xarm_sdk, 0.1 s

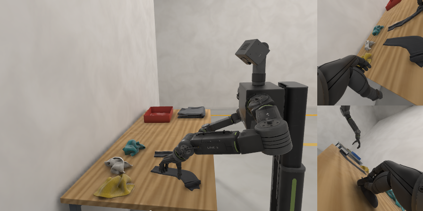R 392 -271 35, 32 62 -71, 32 63 70, 0, tips 13 34 104, 18 47 105, 2 42 106, -11 39 102, -23 40 92. L 459 354 162, 7 -5 -100, -82 57 -8, 66, tips 12 0 104, 18 -78 105, 4 -79 105, -11 -79 102, -23 -80 90. Base. Camera 302 1256 676, 21 -95 -22, -98 -20 -6
right.set_servo_cartesian([391.9, -270.8, 35.3, 135.5, 0.0, 152.9])
right.set_gripper_position(0)
right.move_thumb(13.4, 34.0, 103.7)
right.move_index(18.0, 46.8, 104.9)
right.move_middle(2.4, 42.3, 105.7)
right.move_ring(-10.5, 38.9, 101.9)
right.move_little(-22.8, 40.2, 91.8)
left.set_servo_cartesian([458.7, 354.0, 161.9, -175.2, 0.2, -125.1])
left.set_gripper_position(694)
left.move_thumb(12.4, -0.2, 104.3)
left.move_index(17.8, -78.5, 105.1)
left.move_middle(3.7, -78.7, 105.1)
left.move_ring(-10.5, -79.0, 102.5)
left.move_little(-23.0, -80.1, 89.5)
base.move(0.0, 0.0, 0.0)

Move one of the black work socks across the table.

right.set_servo_cartesian([380.6, -277.4, 26.9, 135.0, 0.0, 154.6])
right.move_thumb(14.3, 46.3, 98.8)
right.move_index(17.5, 40.2, 102.6)
right.move_middle(3.4, 37.1, 102.9)
right.move_ring(-10.5, 39.1, 102.2)
right.move_little(-22.7, 40.2, 91.8)
left.set_servo_cartesian([458.8, 354.0, 161.8, -175.2, 0.1, -125.1])
left.set_gripper_position(697)
left.move_thumb(12.4, 0.0, 104.3)
left.move_index(17.8, -78.3, 105.1)
left.move_middle(3.7, -78.6, 105.1)
left.move_ring(-10.5, -79.2, 102.4)
left.move_little(-22.9, -80.1, 89.4)
base.move(0.0, 0.1, 0.0)
